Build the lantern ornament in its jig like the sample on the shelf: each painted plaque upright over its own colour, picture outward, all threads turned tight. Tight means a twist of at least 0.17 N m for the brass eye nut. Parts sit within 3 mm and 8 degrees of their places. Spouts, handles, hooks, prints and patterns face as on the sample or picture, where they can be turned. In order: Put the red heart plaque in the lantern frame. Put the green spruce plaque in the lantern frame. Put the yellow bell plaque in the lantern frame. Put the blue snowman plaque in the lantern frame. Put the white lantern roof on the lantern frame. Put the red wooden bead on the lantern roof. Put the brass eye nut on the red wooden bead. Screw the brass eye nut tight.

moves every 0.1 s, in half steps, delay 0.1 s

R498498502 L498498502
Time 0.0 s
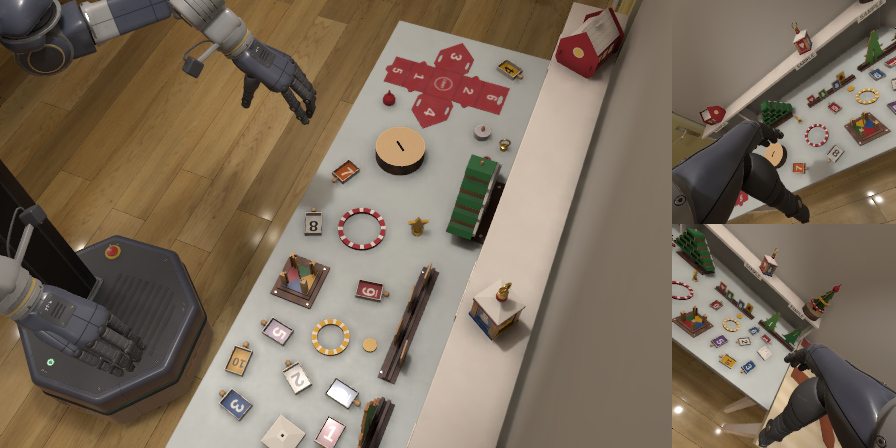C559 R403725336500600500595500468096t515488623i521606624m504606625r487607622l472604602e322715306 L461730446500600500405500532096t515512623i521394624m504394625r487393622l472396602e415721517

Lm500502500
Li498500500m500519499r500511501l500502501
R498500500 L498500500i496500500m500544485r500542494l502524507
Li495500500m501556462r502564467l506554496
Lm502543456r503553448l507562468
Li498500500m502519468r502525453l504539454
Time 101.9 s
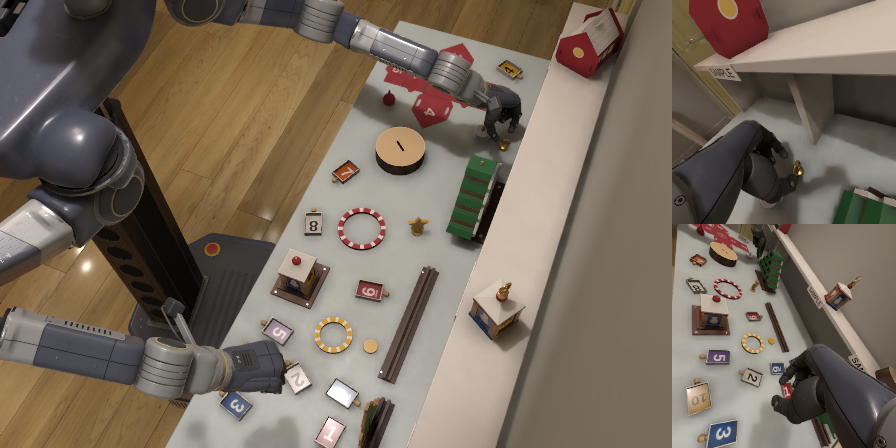C559 R457763333500600500593500536008t515530624i516562625m506544574r490540566l479539560e364677321 L579789476517596479415503447014t515474624i515433625m506457574r490459566l478461559e479737515

L500510498
L500518496
L502524494
L504526492
L502524494
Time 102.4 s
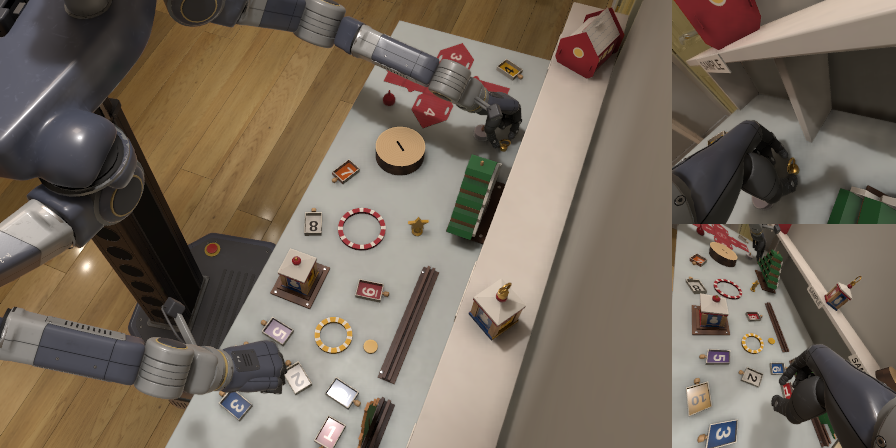C559 R457763333500600500593500536008t515530624i516562625m506544574r490540566l479539560e365677321 L579794475517596479415503447014t515474624i515433625m506457574r490459566l478461559e479738513

L500516498
L500508498
hold
hold
L498500502t500497500i500504500
Lt500496500i500505500
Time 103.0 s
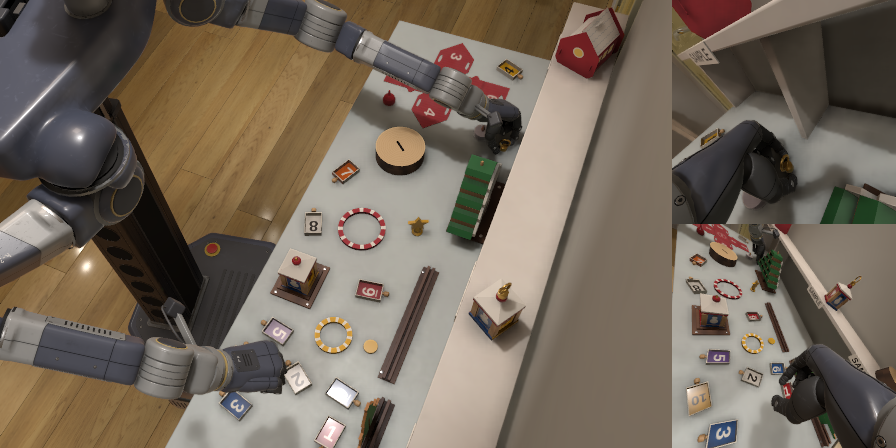C559 R457763333500600500593500536008t515530624i516562625m506544574r490540566l479539560e365677321 L580797474517596479415503447014t515474624i515433625m506457574r490459566l478461559e480739510

Li500505500
Lt500496500i500506500
Lt500496500i500505500
Li501506500
Lt500496500i501506500
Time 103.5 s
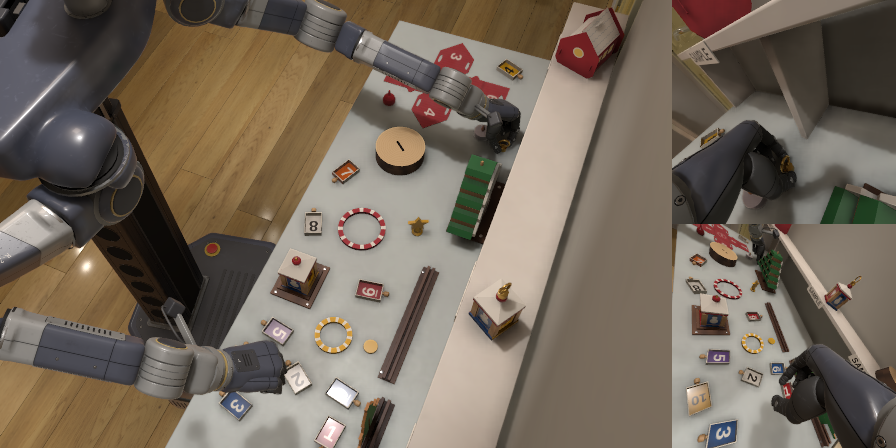C559 R457763333500600500593500536008t515530624i516562625m506544574r490540566l479539560e365677321 L580797474517596478415503447006t515469624i516440626m506457574r490459566l478461559e480739510

Lt500498500i501504499
Lt500495499i500505498m500500498r500500498l501500498
Lm500500497r500500497
Lt501492498i501507498l501500497
Lm500500497r500500497
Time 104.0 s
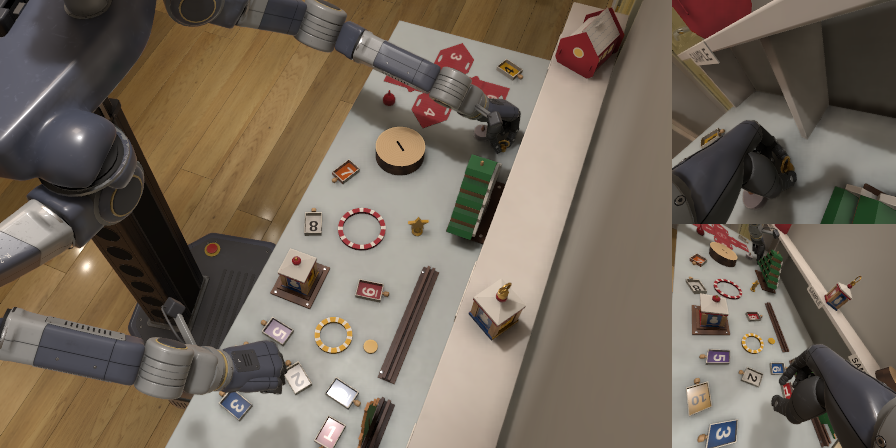C559 R457763333500600500593500536008t515530624i516562625m506544574r490540566l479539560e365677321 L580797474517596479415503447005t515469625i516442626m506457572r490459564l479461558e480739510

hold
L498498502m500500497r499499498l500499498
L498494502
L496486504t500494499i501506499r500499498
L492472506r500500499
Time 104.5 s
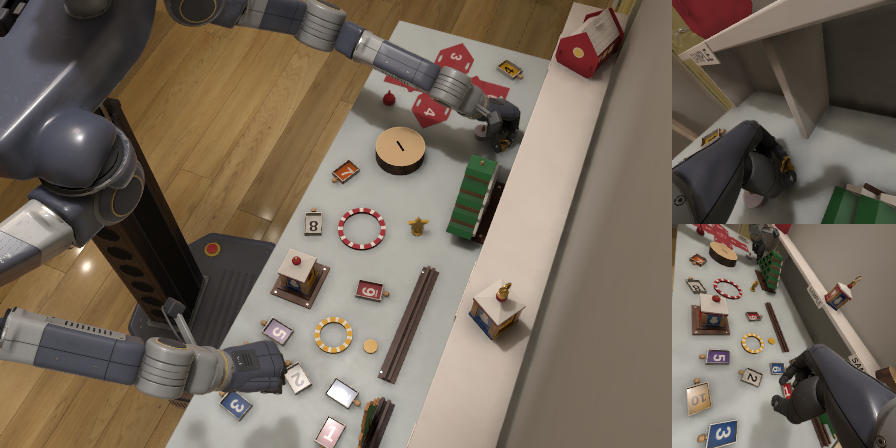C559 R457763333500600500593500536008t515530624i516562625m506544574r490540566l479539560e365677321 L580796474517596479415503447004t515469625i516443626m506456568r490459561l479460555e480739511

L485460511e494492526
L473448516498502500500
L461442514
L444444509500502500500
L428450500500506500500
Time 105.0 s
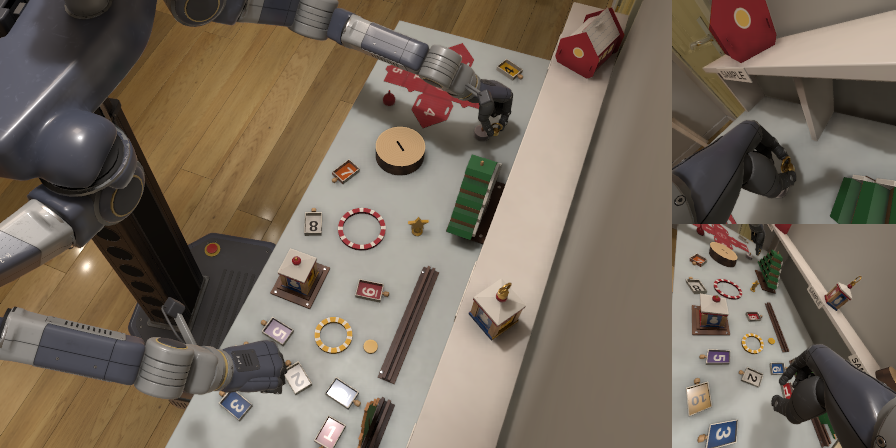C559 R457763333500600500593500536008t515530624i516562625m506544574r490540566l479539560e364677321 L573784477517596478415503448004t515469625i516442627m506457568r490459560l479460555e476738518

L415458489500508502500e458514535
L407466480500510502500e458516529
L402470470500512502500t502493498e455520521
L404474464498512502500i501507497e461520512
L409480451498512502500e470520502
